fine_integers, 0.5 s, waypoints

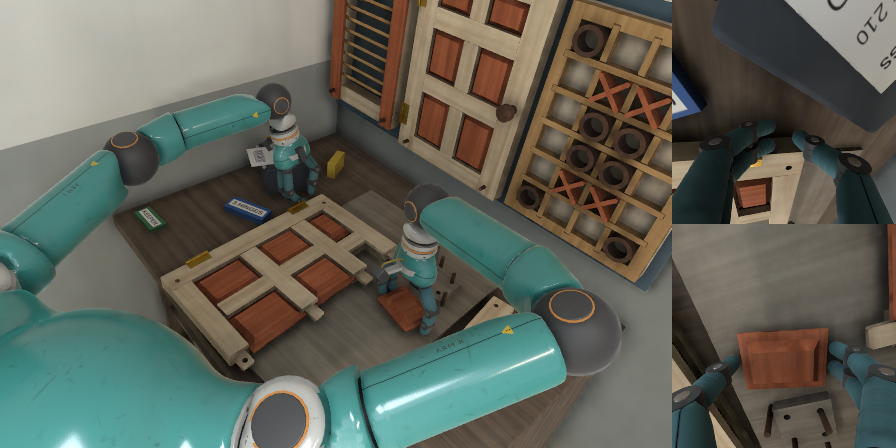R 471 -282 27, -1 0 -100, 61 79 -1, 97, tips 0 -58 146, 12 57 147, -12 57 147. L 693 20 38, 10 -27 -96, 91 -37 19, 18, tips 0 18 146, 12 -17 147, -12 -17 146. Base. Camera -165 -346 742, 72 24 -65, 36 -93 6
47121,-28209,2717,-10098,-29695,65,9723,0,-5759,14574,1152,5666,14685,-1151,5682,14663,69268,1953,3843,23857,15756,-1006,1812,0,1799,14558,1152,-1738,14680,-1151,-1708,14621,0,0,0

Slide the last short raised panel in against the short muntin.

47110,-28203,2722,-10095,-29704,52,8391,0,-5259,14574,1151,4849,14679,-1152,4883,14658,69257,1966,3849,23856,15757,-1006,1817,0,1792,14510,1152,-1776,14671,-1152,-1716,14618,-9,-16,1
